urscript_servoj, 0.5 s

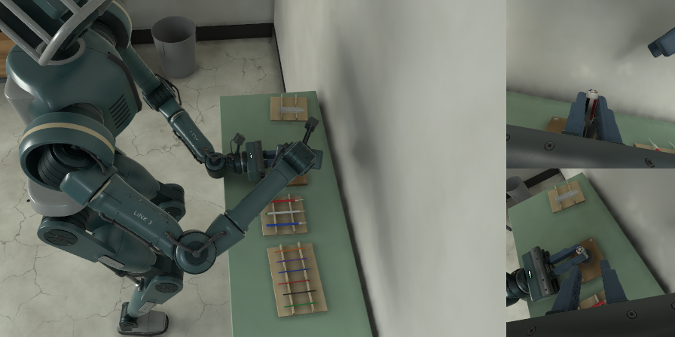R joints 55 29 -50 85 -99 72 -36, 553 -59 162, 16 64 -75, 97 -25 -1, 27. L joints 20 8 -62 79 -79 -59 -78, 538 14 72, 100 1 9, 1 -100 -1, 15. Torso joints 372. Base. Camera 374 -865 1154, 4 61 -79, 100 -8 0
servoj([0.9594, 0.5079, -0.8668, 1.4754, -1.7260, 1.2547, -0.6278]) # right
rq_move(192) # right
servoj([0.3529, 0.1470, -1.0890, 1.3869, -1.3787, -1.0306, -1.3650]) # left
rq_move(221) # left
set_torso([0.372])
set_base([0.000, 0.000, 0.0000])

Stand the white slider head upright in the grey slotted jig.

servoj([0.3511, 0.1478, -1.0882, 1.3851, -1.3781, -1.0263, -1.3609]) # left
rq_move(254) # left
set_base([0.000, 0.000, 0.0002])
